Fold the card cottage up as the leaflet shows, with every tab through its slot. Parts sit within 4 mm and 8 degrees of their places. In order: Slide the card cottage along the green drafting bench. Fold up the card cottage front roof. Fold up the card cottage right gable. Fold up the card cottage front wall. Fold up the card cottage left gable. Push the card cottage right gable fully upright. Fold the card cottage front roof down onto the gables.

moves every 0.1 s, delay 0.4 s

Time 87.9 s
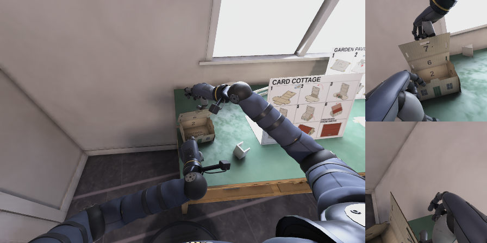C548 R510607371470591527431459560027t516517607i516576607m506544574r490540566l479539559e599599296 L514634332528582550537539416053t515500625i515407625m506456574r490460566l478461559e434624265 E490549

R499513501 Li499503500
R499511501
R500508502
R500506501t500499500
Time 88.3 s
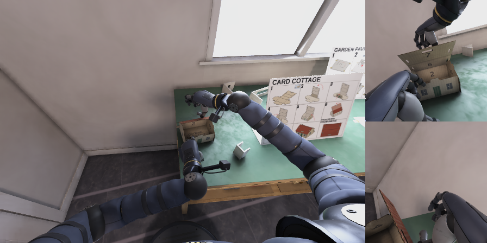C548 R510614369470591527431460560027t516517607i516576607m506544574r490540566l479539559e600601292 L514634332528582550537539416053t515500625i515407626m506456574r490460566l478461559e434624265 E490549

R500505500
hold
Rt500499500
R501496499
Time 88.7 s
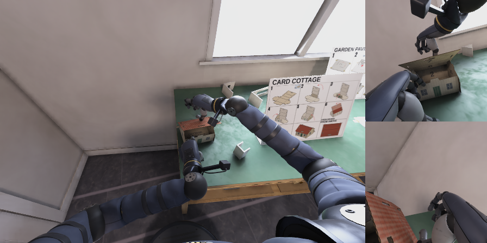C548 R510619370470592527431460560026t517518606i516576607m506544574r490540566l479539559e599602291 L514634332528582550537539416053t515500625i515407626m506456574r490460566l478461559e434624265 E490549

R501490497
R502484494500500500500
R503481489 Li500504500
R505482482499500499500
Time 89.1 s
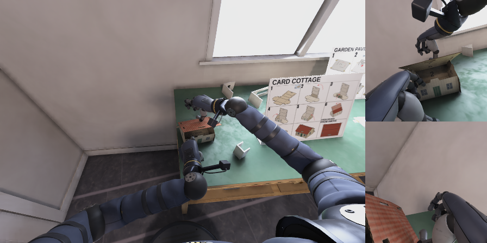C548 R510620370470592527431460560027t516518606i516576607m506544574r490540566l479539559e599603291 L514634332528582550537539416053t515500625i515406625m506456574r490460566l478461559e434624265 E490549

R507486477498500498500
R507489479
R505492484
R502496491 Li499503500
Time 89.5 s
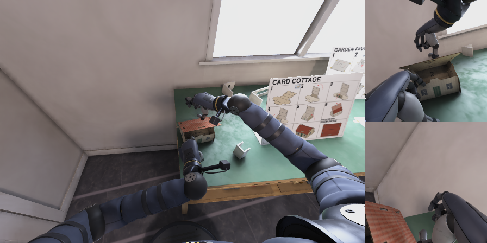C548 R511614367470592527431460560027t516517606i516576607m506544574r490540566l479539559e601601291 L514634332528582550537539416053t515500625i515407625m506456574r490460566l478461559e434624265 E490549

hold
R500501501499500499500
R500500501
Li499503501
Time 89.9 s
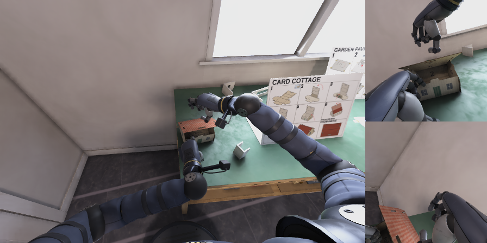C548 R514609358472592525431462561027t516517606i516576607m506544574r490540566l479539559e606598288 L514634332528582550537539416053t515500625i515407625m506456574r490460566l478461559e434624265 E490549

R500500500 L499501500
R500502500 L499498500
R500504500 L499495501
R500505499 L501493498i500501500
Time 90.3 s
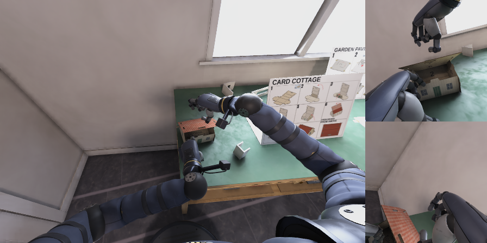C548 R514608357473593525430463561027t516517606i516576607m506544574r490540566l479539559e607598288 L514634332528582550537539416053t515500625i515407625m506456574r490460566l478461559e434624265 E490549

R500505498 L502493493i500499500
R500505498 L501496486i501497500
R500506499 L497497480e496503494
R500515500 L487496478e486502492
